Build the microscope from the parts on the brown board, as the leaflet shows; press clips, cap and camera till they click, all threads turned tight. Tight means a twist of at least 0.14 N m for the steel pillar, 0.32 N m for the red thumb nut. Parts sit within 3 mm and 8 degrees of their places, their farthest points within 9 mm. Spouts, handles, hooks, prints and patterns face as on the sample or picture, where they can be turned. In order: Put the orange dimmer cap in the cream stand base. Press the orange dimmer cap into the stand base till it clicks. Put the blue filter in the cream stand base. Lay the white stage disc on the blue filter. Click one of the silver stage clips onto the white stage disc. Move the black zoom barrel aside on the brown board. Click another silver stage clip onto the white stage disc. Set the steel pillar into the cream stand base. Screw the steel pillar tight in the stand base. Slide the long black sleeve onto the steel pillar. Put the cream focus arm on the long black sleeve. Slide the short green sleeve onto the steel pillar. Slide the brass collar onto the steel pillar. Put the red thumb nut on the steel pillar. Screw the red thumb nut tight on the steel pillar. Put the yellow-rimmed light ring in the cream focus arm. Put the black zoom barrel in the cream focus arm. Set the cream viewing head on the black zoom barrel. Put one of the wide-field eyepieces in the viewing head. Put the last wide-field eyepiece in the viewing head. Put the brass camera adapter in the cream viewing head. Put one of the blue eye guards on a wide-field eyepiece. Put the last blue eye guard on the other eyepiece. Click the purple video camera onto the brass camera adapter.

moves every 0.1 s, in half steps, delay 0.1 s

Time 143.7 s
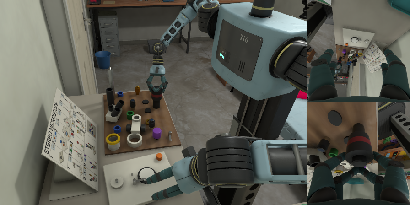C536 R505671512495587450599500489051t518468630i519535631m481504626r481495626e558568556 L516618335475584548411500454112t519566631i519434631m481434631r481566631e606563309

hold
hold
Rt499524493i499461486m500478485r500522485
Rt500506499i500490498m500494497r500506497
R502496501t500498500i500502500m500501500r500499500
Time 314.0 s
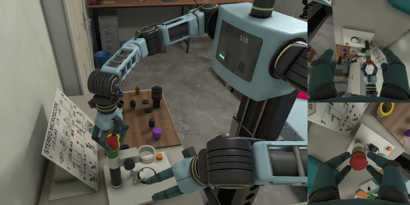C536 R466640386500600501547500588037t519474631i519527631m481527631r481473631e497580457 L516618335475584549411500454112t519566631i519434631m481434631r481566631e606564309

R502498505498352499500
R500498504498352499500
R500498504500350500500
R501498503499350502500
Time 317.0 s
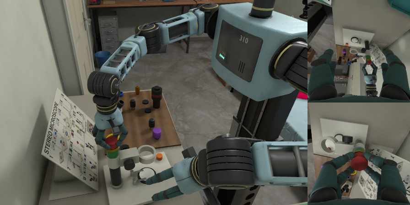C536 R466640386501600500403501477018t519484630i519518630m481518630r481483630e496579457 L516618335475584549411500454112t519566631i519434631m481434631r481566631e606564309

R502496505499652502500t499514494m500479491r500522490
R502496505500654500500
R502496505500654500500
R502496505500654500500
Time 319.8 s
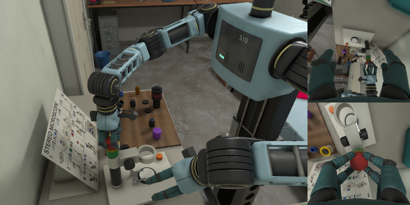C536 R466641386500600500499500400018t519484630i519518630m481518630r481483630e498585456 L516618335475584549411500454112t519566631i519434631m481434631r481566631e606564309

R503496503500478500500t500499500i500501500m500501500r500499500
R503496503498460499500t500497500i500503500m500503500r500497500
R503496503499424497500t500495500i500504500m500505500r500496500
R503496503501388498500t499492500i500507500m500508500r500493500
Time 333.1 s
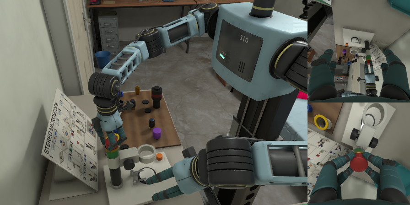C536 R466641386500600500562500422015t519485629i519516630m481519630r481483630e497584457 L516618335475584549411500454112t519566631i519434631m481434631r481566631e606563309

R500496504500544500500
R500496504500532500500
hold
hold
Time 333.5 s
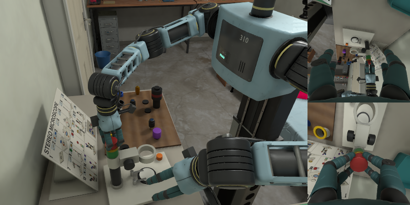C536 R466641386500600500546500411015t519485629i519516630m481518630r481483630e497584457 L516618335475584549411500454112t519566631i519434631m481434631r481566631e606563309

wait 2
Rt500508497i500486494m500485494r500514494
R500494504t500499500i500499500m500501500r500501500
R500492504t500498500i500502500m500502500r500498500
R500490504t500496500i500504500m500503500r500496500
R500480504t500489500i500511500m500509500r500489500
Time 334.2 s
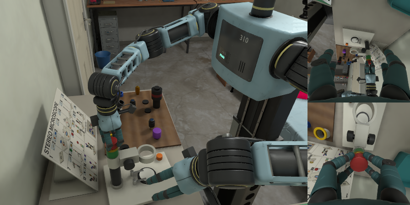C536 R466641386500600500545500411019t519483630i519518631m481522631r481482631e497584457 L516618335475584549411500454112t519566631i519434631m481434631r481566631e606563309

R500468504t500486501i500513500m500511500r500487500
R501462503t500490501i500513500m500511500r500490500
R503464503t500496501i500506500m500503500r500496500
R503476503i500501500m500499500
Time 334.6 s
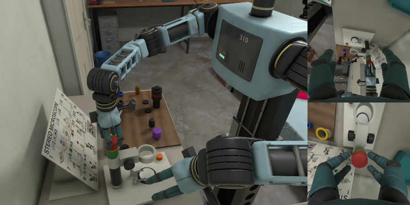C536 R466636386500600500545500411045t519470631i519531631m481532631r481470631e497581457 L516618335475584549411500454112t519566631i519434631m481434631r481566631e606563309

hold
Ri500498500
hold
hold
R501474509500498500500t500490500i500510500m500510500r500490500
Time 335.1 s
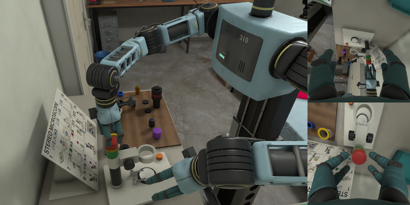C536 R466634386500600500545500411044t519470631i519530631m481530631r481470631e496581457 L516618335475584549411500454112t519566631i519434631m481434631r481566631e606563309

R499452521500494500500i500510500e491488512
R491452559500486500500
R484474594500482500500m500504500r500496500
R476512621500478500500
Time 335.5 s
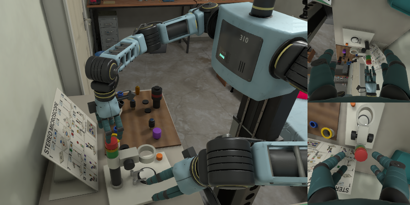C536 R465628391500600500549500413063t519461631i519539631m481539631r481461631e493580465 L516618334475584549411500454112t519566631i519434631m481434631r481566631e606563309

R475544629500476500500
R476570628501476498500
R478582622501476498500
R480592612503476499500
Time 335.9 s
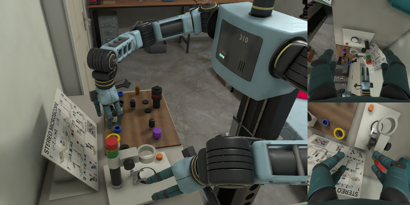C536 R461636412499600499560500420064t519460631i519540631m481540631r481460631e491586485 L516618335475584549411500454112t519566631i519434631m481434631r481566631e606563309

R482600606502476501500
R483608596500476500500
R485616586500476500500
R489620569500478500500
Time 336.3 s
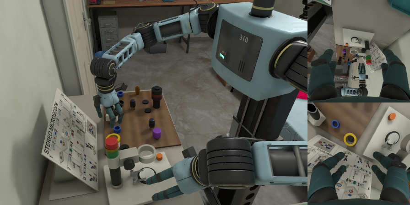C536 R457653429500600500571500430064t519460631i519540631m481540631r481460631e493592498 L516618335475584549411500454112t519566631i519434631m481434631r481566631e606563309

R493620553500478500500
R496602535500482500500
R499582521500486500500
R500558511
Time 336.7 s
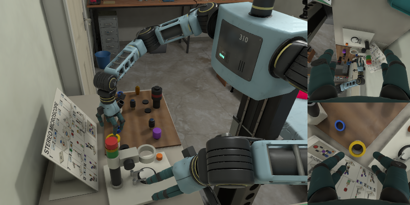C536 R455672437501600500579499439064t519460631i519540631m481540631r481460631e496597499 L516618335475584548411500454112t519566631i519434631m481434631r481566631e606563309

R502542507
R503524503
hold
R501502503
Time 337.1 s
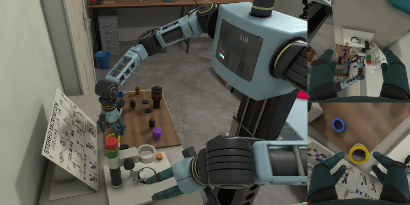C536 R455679438501600500580499441064t519460631i519540631m481540631r481460631e497600498 L516618335475584548411500454112t519566631i519434631m481434631r481566631e606563309

hold
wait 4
R500498500
hold
hold
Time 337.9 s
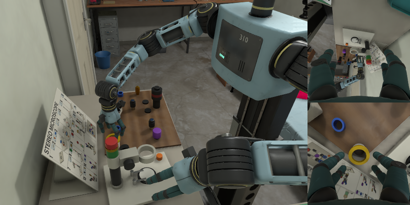C536 R455679438500600500580500441064t519460631i519540631m481540631r481460631e497600498 L516618335475584548411500454112t519566631i519434631m481434631r481566631e606563309

hold
R504520501
R504540501501498503500
R504548501
R502542501
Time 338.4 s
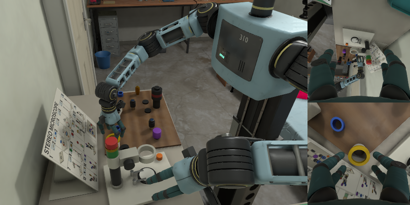C536 R455683438500600500581500441064t519460631i519540631m481540631r481460631e498602496 L516618335475584548411500454112t519566631i519434631m481434631r481566631e606563309

R502526501
hold
hold
hold
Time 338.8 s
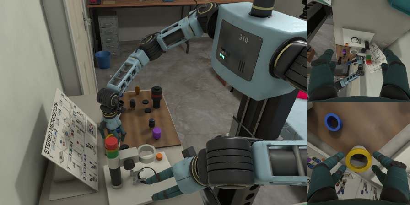C536 R455688437500600501581501441064t519460631i519540631m481540631r481460631e498603494 L516618335475584549411500454112t519566631i519434631m481434631r481566631e606563309

hold
R501500503t500505500i500495500m500495500r500505500
hold
Rt500505500i500495500m500495500r500505500
Rt500505500i500495500m500495500r500505500
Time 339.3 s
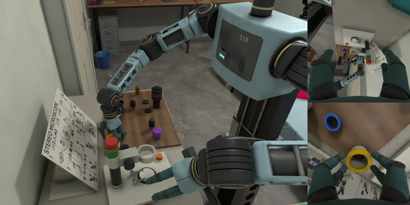C536 R455688438499600500581501441053t519466631i519535631m481535631r481465631e498603494 L516618335475584549411500454112t519566631i519434631m481434631r481566631e606563309

Rt500505500i500495500m500495500r500505500
Rt500505500i500495500m500495500r500505500
Rt500500499i500500501m500495500r500505500
Rt500504499i500494499m500494499r500506499
Rt500512497i500481496m500482496r500517496
Rt500519495i500471491m500472491r500528491
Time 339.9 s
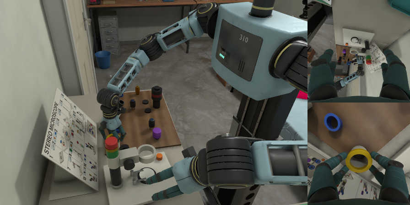C536 R455688438499600500581501441049t519468631i519533631m481532631r481468631e498603494 L516618335475584549411500454112t519566631i519434631m481434631r481566631e606563309

Rt500520494i500469490m500470490r500530490
Rt500519495r500529491
R504492501
R504480501
R513462499500494500500
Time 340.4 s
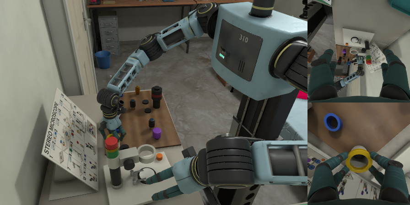C536 R456688437499600500581501441045t519470630i519531631m481531631r481470631e498603495 L516618335475584549411500454112t519566631i519434631m481434631r481566631e606563309

R526444495500484500500
R541432492500466500500
R554428488501446498500
R563432485501430498500
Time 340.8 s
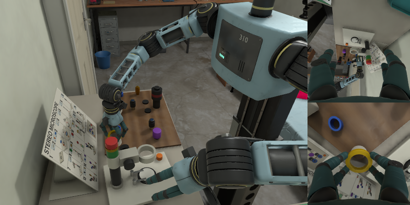C536 R460678436499600500587501451045t519470630i519531631m481531631r481470631e497599500 L516618335475584549411500454112t519566631i519434631m481434631r481566631e606563309

R568436483501422498500
R571440482501418498500
R573442480501418498500
R572442473499418497500
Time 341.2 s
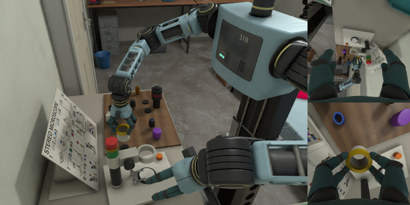C536 R471668433499600500600501493045t519470630i519531631m481531631r481470631e496595504 L516618335475584549411500454112t519566631i519434631m481434631r481566631e606563309

R569442468501418498500
R565440462501418498500
R559440456501420498500
R551440449501420498500
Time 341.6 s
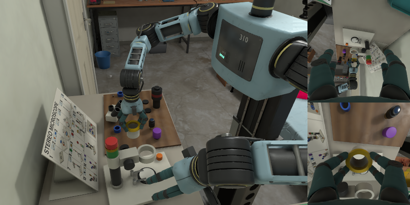C536 R482658427499600500592501540045t519470630i519531631m481531631r481470631e494592502 L516618335475584549411500454112t519566631i519434631m481434631r481566631e606563309

R544440444501420498500
R538440439501420498500
R531442435501420498500
R524444430498420499500
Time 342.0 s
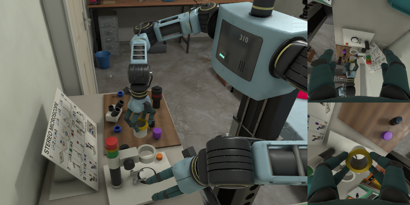C536 R489648418500600501563500577045t519470630i519531631m481531631r481470631e491588492 L516618335475584548411500454112t519566631i519434631m481434631r481566631e606563309

R522448425498420499500
R520460422498420499500
R519476420500420500500
R517500432500428500500
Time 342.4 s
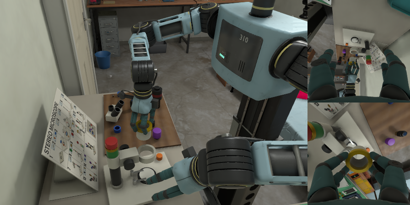C536 R493640404500600501521499598045t519470630i519531631m481531631r481470631e491584479 L516618335475584548411500454112t519566631i519434631m481434631r481566631e606563309

R512524451497440501500
R508536473497458501500
R503538491497476501500
R503528499
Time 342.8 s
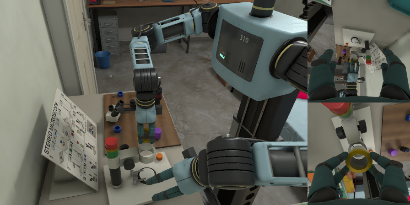C536 R495644396500600501488499599045t519470630i519531631m481531631r481470631e492585472 L516618335475584549411500454112t519566631i519434631m481434631r481566631e606563309

R501516503498496499500
R501506503
hold
hold
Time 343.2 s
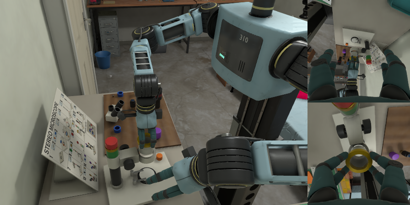C536 R495647395500600500485500599045t519470630i519531631m481531631r481470631e492586472 L516618335475584549411500454112t519566631i519434631m481434631r481566631e606563309

hold
R501498503499500502500
R505502504497500507500
R507504505494500515500t499518496i501470490m501470490r501528491
R509508505493500519500
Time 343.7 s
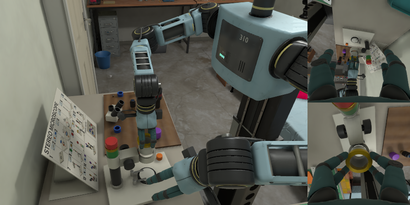C536 R495647395498600499485500599045t519470630i519531631m481531631r481470631e492586473 L516618335475584549411500454112t519566631i519434631m481434631r481566631e606563309

R509508505492500521500i501470490m501470490r501528491
R507510505i501470490m501470490r501528491
R505510504497500507500i501470490m501470490r501528491
R505508504i501470490m501470490r501528491
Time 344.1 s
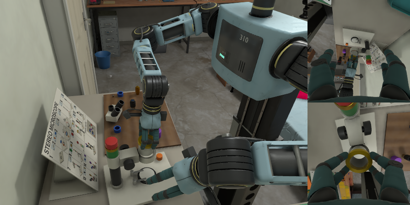C536 R496649396488599496485503599045t519470630i519531631m481531631r481470631e492587474 L516618335475584549411500454112t519566631i519434631m481434631r481566631e606563309

R505504504i501470490m501470490r501528491
R507500505i501470490m501470490r501528491
R507500505i501470490m501470490r501528491
R505502504501500496500i501470490m501470490r501528491
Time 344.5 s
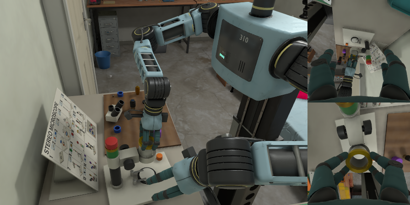C536 R496650396487599496485502599045t519470630i519531631m481531631r481470631e492587474 L516618335475584549411500454112t519566631i519434631m481434631r481566631e606563309

R499504502503500491500i501470490m501470490r501528491
R494506500506500485500i501470490m501470490r501528491
R492508499504500482500i501470490m501470490r501528491
R492506499504500484500i501470490m501470490r501528491
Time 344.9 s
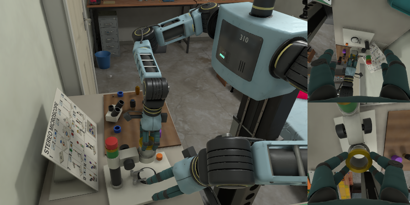C536 R496651396493600498485501599045t519470630i519531631m481531631r481470631e493588473 L516618335475584549411500454112t519566631i519434631m481434631r481566631e606563309

R494504500502500488500i501470490m501470490r501528491
R496502500503500493500i501470490m501470490r501528491
Ri501470490m501470490r501528491
Ri502470490m502470490r502528491
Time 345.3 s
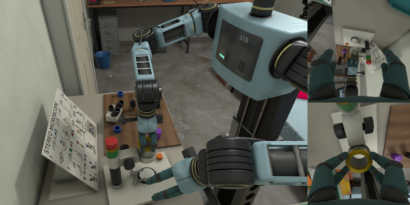C536 R495652395500600500485500599045t519470630i519531631m481531631r481470631e493588472 L516618335475584549411500454112t519566631i519434631m481434631r481566631e606563309

Ri502470490m502470490r502528491
Ri502470490m502470490r502528491
Ri502470490m502470490r502528491
R503506503i502470490m502470490r502528491
R503520503i502470490m502470490r502528491
R503530503i502470490m502470490r502528491
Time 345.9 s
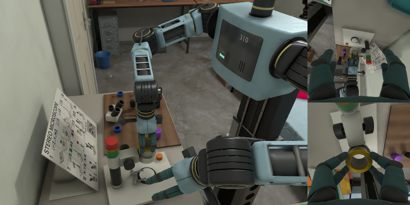C536 R495653395500600500485500599045t519470630i519531631m481531631r481470631e493589471 L516618335475584549411500454112t519566631i519434631m481434631r481566631e606563309

R501532503i502470490m502470490r502528491
R501528503i502470490m502470490r502528491
R501522503i502470490m502470490r502528491
R501516503i502470490m502470490r502528491
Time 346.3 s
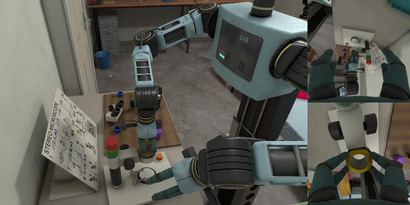C536 R495658395500600500485500599045t519470630i519531631m481531631r481470631e494591471 L516618335475584549411500454112t519566631i519434631m481434631r481566631e606563309

Ri502470490m502470490r502528491
Ri502470490m502470490r502528491
Ri502470489m502470490r502528490
Ri502470489m502470490r502528490
R501500503498500499500i502470490m502470490r502528491
Rt499518496i502470490m502470490r502528491
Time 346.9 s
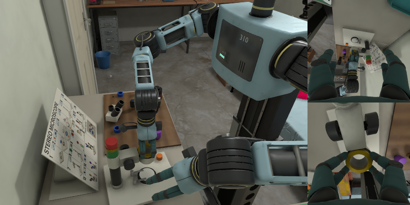C536 R495659395500600500485500599045t519470630i519531631m481531631r481470631e494591471 L516618335475584549411500454112t519566631i519434631m481434631r481566631e606563309

Ri502470490m502470490r502528491
Ri502470490m502470490r502528490
R502500501i502470490m502470490r502528490
R503498497i502470490m502470490r502528491
Ri502470490m502470490r502528491
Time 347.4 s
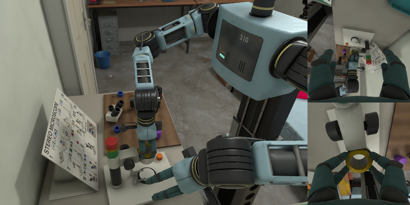C536 R495659395501600500485500599045t519470630i519531631m481531631r481470631e494591471 L516618335475584549411500454112t519566631i519434631m481434631r481566631e606563309

Ri502470490m502470490r502528491
Ri502470490m502470490r502528491
Ri502470490m502470490r502528491
Ri502470490m502470490r502528491
Ri502470490m502470490r502528491
Ri502470490m502470490r502528491
Ri502470490m502470490r502528491
Ri502470490m502470490r502528491
Ri502470490m502470490r502528491
Rt500509499i501484497m501484497r501515497
Rt500499500i500499500m500499500r500499500
R503496499t500498500i500502500m500502500r500498500
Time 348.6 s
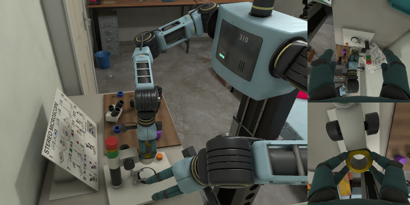C536 R495659395501600500485500599046t519470631i519532631m481532631r481470631e495591470 L516618335475584548411500454112t519566631i519434631m481434631r481566631e606563309

Rt500496500i500504500m500504500r500496500
R502488501t500492500i500507500m500507500r500492500
R503478503i500507500m500507500
R500470504
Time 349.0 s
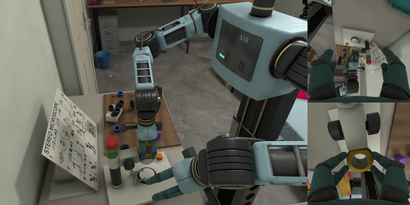C536 R495658394501600500485501599058t519464631i519538631m481537631r481464631e494591470 L516618335475584549411500454112t519566631i519434631m481434631r481566631e606563309

R500466504i500501500m500502500
R500472504m500499500
Rm500499500
Ri500499500
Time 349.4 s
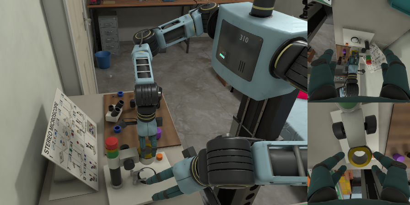C536 R495653394501600499485501599064t519461631i519540631m481540631r481461631e493589471 L516618335475584549411500454112t519566631i519434631m481434631r481566631e606563309

hold
hold
R500476506500506500500t500503500i500496500m500496500r500504500
R496452516500512500500t500509500i500488499m500488499r500513499
R484432543500522500500t500504500i500494500m500494500r500506500
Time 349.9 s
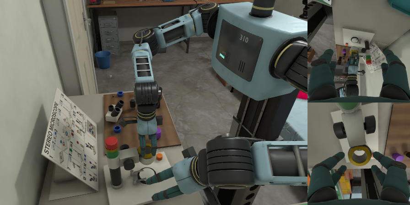C536 R495651395501600500486500599060t519462631i519538631m481538631r481462631e493588472 L516618335475584549411500454112t519566631i519434631m481434631r481566631e606563309

R473428573500528500500t500498500i500501500m500502500r500498500
R462442603500534500500
R455462622502538501500
R451486631502538501500m500502500
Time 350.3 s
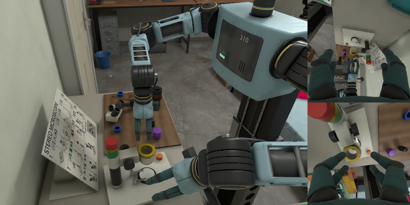C536 R490641407500600499503501600058t519463631i519536631m481537631r481464631e490583487 L516618335475584549411500454112t519566631i519434631m481434631r481566631e606563309

R450502633503538499500
R454512634503538499500i500501500
R458516636503540499500
R468518637502540501500
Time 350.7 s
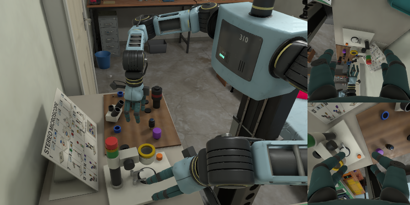C536 R482641428500600499525501597059t519462631i519537631m481537631r481463631e493582507 L516618335475584549411500454112t519566631i519434631m481434631r481566631e606563309

R476520638502538501500
R489520639500538500500
R501520639501538498500
R514520640503538499500
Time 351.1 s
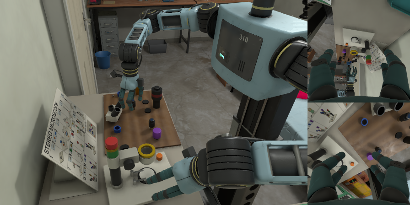C536 R478644451500600499546501589060t519462631i519537631m481537631r481463631e502580527 L516618335475584549411500454112t519566631i519434631m481434631r481566631e606563309

R525522638503538499500
R538520634502538501500
R550520630502538501500
R560518625503538499500
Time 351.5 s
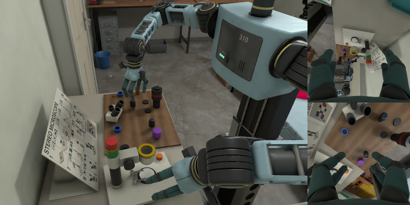C536 R482648474500600499565501576060t519462631i519537631m481537631r481463631e518575544 L516618335475584549411500454112t519566631i519434631m481434631r481566631e606563309

R568520621501538498500
R571522618501538498500e613448553
R572524616500538500500
R569528611500536500500
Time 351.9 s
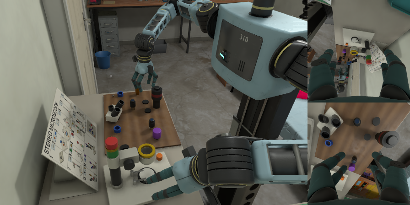C536 R493651495500600500580500560060t519462631i519537631m481537631r481463631e537566553 L516618335475584549411500454112t519566631i519434631m481434631r481566631e606563309

R564534603503534499500
R552536583503528499500
R539534562503520499500
R524532539500512500500
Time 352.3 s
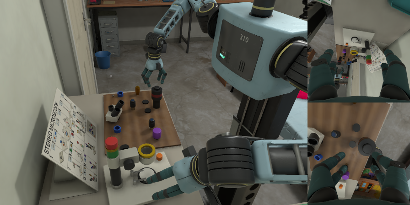C536 R503657511500600500590500543060t519462631i519537631m481537631r481463631e550559555 L516618335475584548411500454112t519566631i519434631m481434631r481566631e606563309

R515528523
R509518510500502500500
R505510504
hold
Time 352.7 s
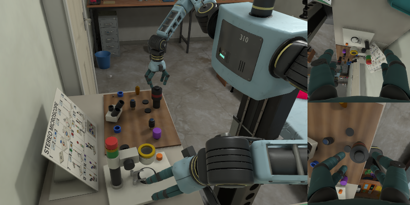C536 R505661515500600500592500540060t519462631i519537631m481537631r481463631e550558555 L516618335475584548411500454112t519566631i519434631m481434631r481566631e606563309

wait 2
R502498501
hold
R502508501
R502524501
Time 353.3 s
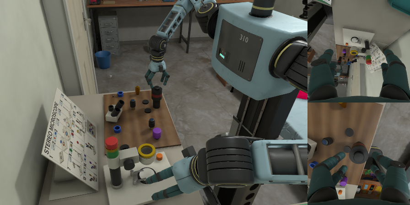C536 R505662515500600500592500540060t519462631i519537631m481537631r481463631e550559555 L516618335475584548411500454112t519566631i519434631m481434631r481566631e606563309

R502538501
R501546503
R501544503
R502538501
